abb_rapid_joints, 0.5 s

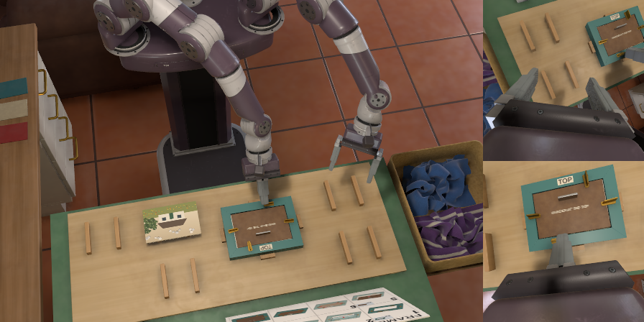R joints -42 46 47 57 100 -23 118, 505 105 54, 55 -1 -83, -1 -100 0, 0. L joints 32 16 85 33 49 42 79, 510 341 129, 46 -31 -83, -54 -84 2, 94. Torso joints 830. Base. Camera 1215 -93 1509, -50 10 -86, 20 98 -1
T_ROB_R: MoveAbsJ [-42.5,46.5,46.8,57.0,99.5,-22.5,117.8], vmax, fine, tool0;
T_ROB_R: g_MoveTo 0.0;
T_ROB_L: MoveAbsJ [32.4,16.1,84.9,33.4,49.0,42.1,78.8], vmax, fine, tool0;
T_ROB_L: g_MoveTo 94.0;
Set_torso [830.0];
Set_base [0.0,0.0,0.0];

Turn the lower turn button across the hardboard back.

T_ROB_R: MoveAbsJ [-41.1,53.9,37.1,56.3,106.4,-22.6,109.1], vmax, fine, tool0;
T_ROB_L: MoveAbsJ [32.4,16.1,84.9,33.4,49.0,42.0,78.9], vmax, fine, tool0;
Set_base [0.1,0.1,0.0];
